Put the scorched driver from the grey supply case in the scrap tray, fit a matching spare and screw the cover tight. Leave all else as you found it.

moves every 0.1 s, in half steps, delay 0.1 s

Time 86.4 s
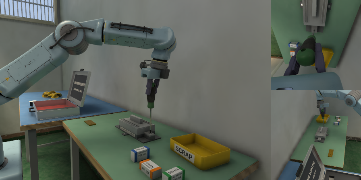C507 R518521421483598511557501582031e446472407

R488506502502392498500
R488506498502386500500
R488504496502382500500
R489504492502380498500
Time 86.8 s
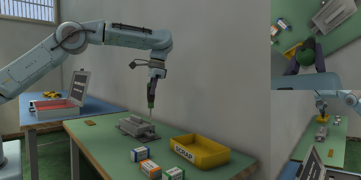C507 R515521421480598495479500598031e445471407

R490504488502382498500
R494504485502382500500
R498504484500382502500
R500504484500382502500
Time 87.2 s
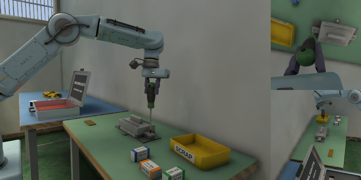C507 R513521419492598483410500544031e439464404

R502506484500382500500
R507506483500382500500
R512506486500384502500
R514506488498388502500
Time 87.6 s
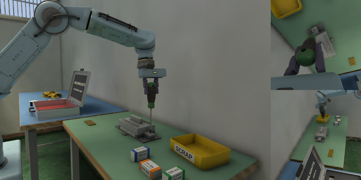C507 R513521416509598483409501458031e433457397

R514506490498396500500
R511506494500430498500
R509506497500472498500
R504506499498494498500
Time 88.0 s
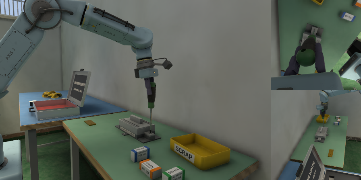C507 R515521414517598493460501408031e432455389

hold
R504506499
R504498499
R504486499
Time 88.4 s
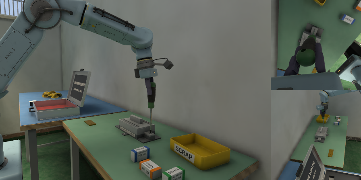C507 R515521414518598493463500407031e432455388

R498480502500534498500
R489484506500578498500
R488490510500602500500
R488492512500612500500
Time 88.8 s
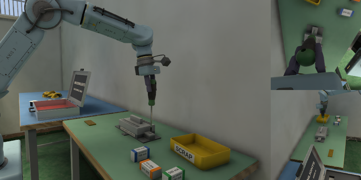C507 R514518414516598489439501421031e431455392

R490492515500618500500
R493492517500618500500
R497496518500616500500
R501500518500618500500
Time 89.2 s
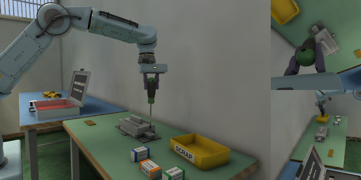C507 R512517417501598481400500497031e435459401

R504500517500618500500
R508500515500618500500
R510500514500616500500
R513502510500612500500
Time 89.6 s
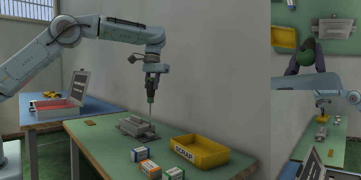C507 R513516421485598488436500577031e442467407

R513500506500608500500
R514500502500606498500
R514500500500604498500
R513500496502602500500
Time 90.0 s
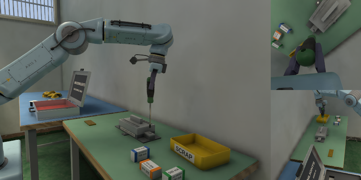C507 R516516423481598503514500599031e445471407

R513498494502602500500
R511498492500600500500
R507500491500598500500
R506500489500600500500
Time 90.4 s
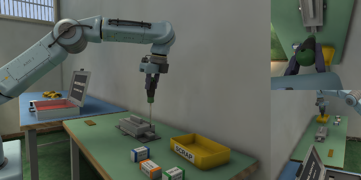C507 R519516421488598516579500561031e444469408

R504498486500602500500
R502498486500602500500
R498498486500600498500
R496500487500602498500
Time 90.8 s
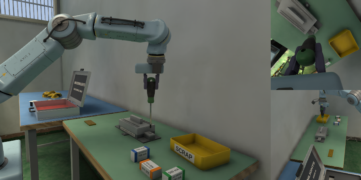C507 R520516419502598520599500488031e437465412

R494498489500602500500
R492498489500602500500
R489500490500602500500e473508559
R485500494500606500500
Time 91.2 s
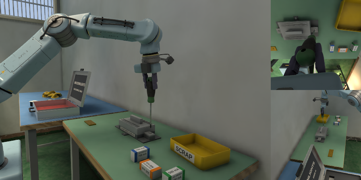C507 R519516416516598512563500422031e430462421

R484500498500608500500
R484498500500610498500
R484500502500604498500
R487500504500580500500e505546551
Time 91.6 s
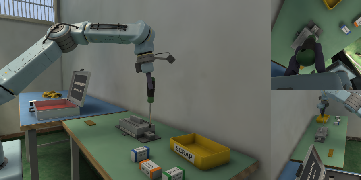C507 R515516415519598497485500401031e426467435

R493500503500554500500e512546540
R497500504500526500500
R498500500500508500500
hold
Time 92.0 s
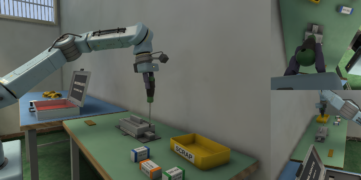C507 R514516416517598489445500417031e427476444

hold
R503508490502500500500e512512502
R507516481506500501500e520520503
R506518485
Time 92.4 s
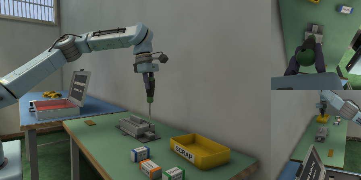C507 R514517415516598490444501417031e428477444

R503514496
R500514502
R500516500500494500500
R502510498500476500500
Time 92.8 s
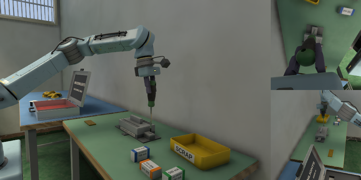C507 R515521413516598492444502417031e430479444

R506504499500452500500
R512502500500422502500
R516504500500400502500
R518504503500392502500
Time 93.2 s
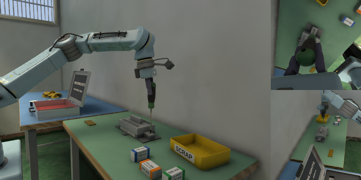C507 R516522413518598498478502403031e429474440

R515504506500388502500
R515504510500388502500
R510504512502392502500
R508504513502394502500
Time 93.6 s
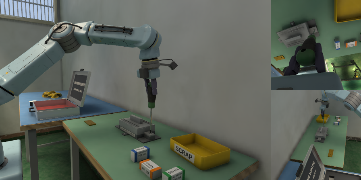C507 R519521414514598511557501418031e432467426

R506504515500392502500
R502504516500392502500
R500504516502392502500
R496504516502394502500
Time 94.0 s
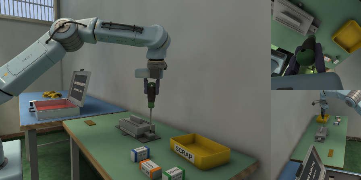C507 R520521417501599517599502486031e439467415

R492504515502394502500
R488504514502394502500
R486504512502394502500
R484504510502394502500
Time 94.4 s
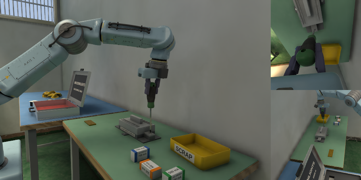C507 R519521420488599512578502562031e444470410

R483504506502392502500
R482504501500390502500
R482504497500388502500
R483504493499384504500
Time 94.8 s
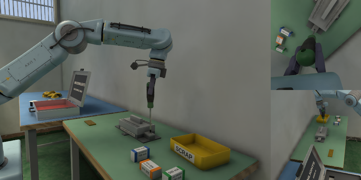C507 R516521421483599499507502600031e444470409

R485504490499382504500
R486504486500382502500e473470492
R490504484500384502500
R494504483497384504500
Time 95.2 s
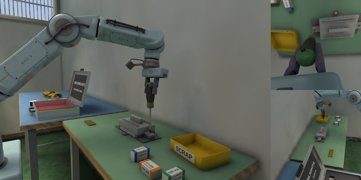C507 R512521420490599486427503568031e438464407

R499504482497382504500
R503504480500384502500
R507504481500386502500
R511504483498386502500
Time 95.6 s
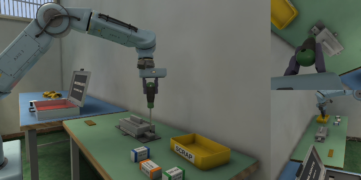C507 R512521416505598483401503486031e432458401

R512506488498392502500
R516506490498394502500
R513502492500414502500
R509492495500454500500
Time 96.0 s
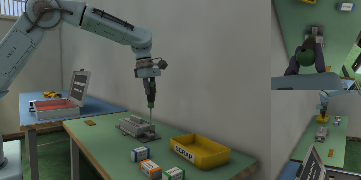C507 R514521414516598492444502417031e430455392

R500482500500504500500
R493480503500556500500
R489488506500590500500
R486492510500604498500
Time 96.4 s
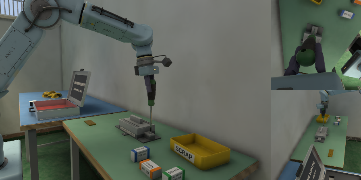C507 R514518413516598492445502416031e430454392

R488492512500610498500
R492492515500614500500
R493496517500618500500
R497496518500618500500
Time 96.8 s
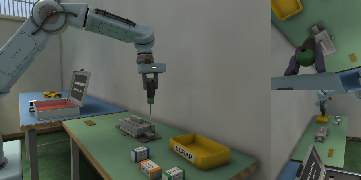C507 R512517416505598483401502484031e432457401

R502498516500616500500
R508502517500618500500
R508502515500618500500
R512500512500618500500
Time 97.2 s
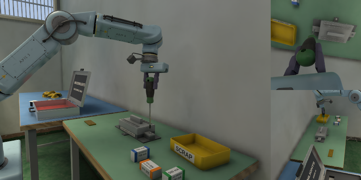C507 R512516420490598485426502567031e438464408

R515500508500616500500
R515500506500612498500
R514500502500608498500
R514500498502606500500
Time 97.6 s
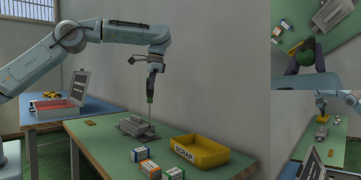C507 R515516422482598499505502600031e444470409

R515502494502604500500
R513500492500602500500
R509498491500602500500
R510500489500602500500
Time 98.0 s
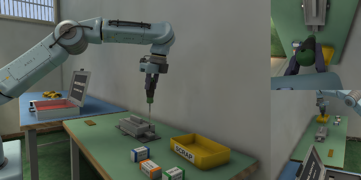C507 R518516421487598512575502566031e444470410

R506498487500604500500
R504498484500602498500
R500498484500604498500
R498500486500606500500
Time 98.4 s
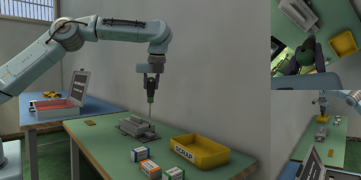C507 R520516418499598518600502494031e439467413

R494498487500608500500e471494548
R492498487500606500500e472502554
R488500488500606500500
R485500490500606500500
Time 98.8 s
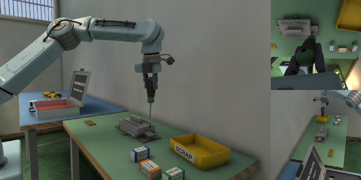C507 R519516415512598513564502423031e432465423

R485500494500606500500
R484500498500610500500
R484500500500606498500
R488498502498584498500
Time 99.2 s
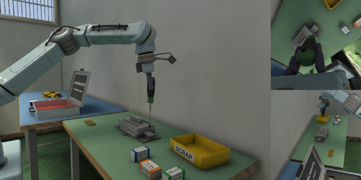C507 R515516413518598500488503401031e428470436

R491498503498556500500
R496500501500530500500
hold
hold
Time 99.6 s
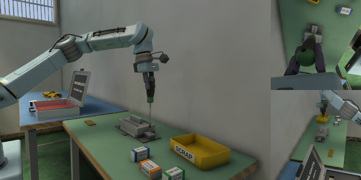C507 R513516414517598491444502417031e428476443

R500502498
R505514497502500502500
R509524495
R507526497
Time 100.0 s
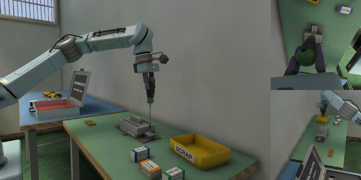C507 R514517413516598492444502417031e429477443

R502518498500496500500
R502510498500476500500
R507504497500452500500
R512504498500422500500
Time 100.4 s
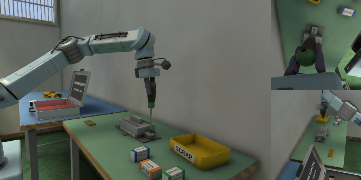C507 R515521413516598493451502413031e430477443

R516504500500400502500
R518504505500390502500
R517504507500388502500
R515504510500388502500
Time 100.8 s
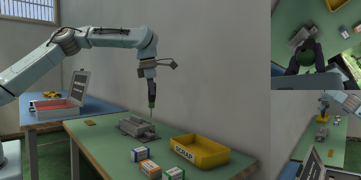C507 R518521413517598505518502402031e430469432

R510504512502390502500
R508504515500392502500
R506506517500392502500
R501506518500392502500
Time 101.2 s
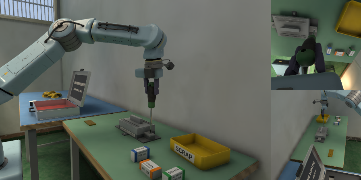C507 R520521415507599515585502447031e436466419

R497506518502392502500
R493506517502394502500
R492506515502394502500
R488506514502392502500
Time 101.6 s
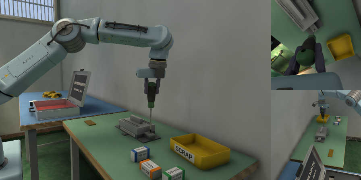C507 R520521419494599515597502525031e441469412

R484506510502394502500
R483506508502394502500
R483506504499392504500
R482506501499388504500
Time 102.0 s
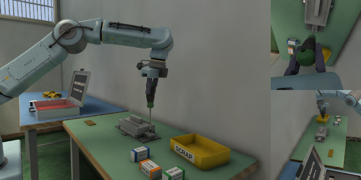C507 R517521421485599506548502588031e444470409

R481504495499386504500e488486502
R481504491499384504500
R484504487497384504500
R486504484497382504500
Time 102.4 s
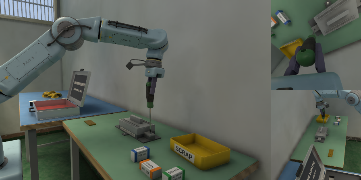C507 R513521421486599492464503593031e441467409

R493504481497382504500
R497504479498382502500
R501504478498384502500
R505504479498384502500
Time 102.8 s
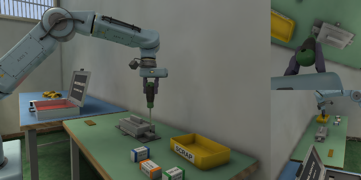C507 R511521417498599484405503530031e435460404

R509506481498386502500
R513506484498390500500
R516506488498394500500
R517506492498400500500
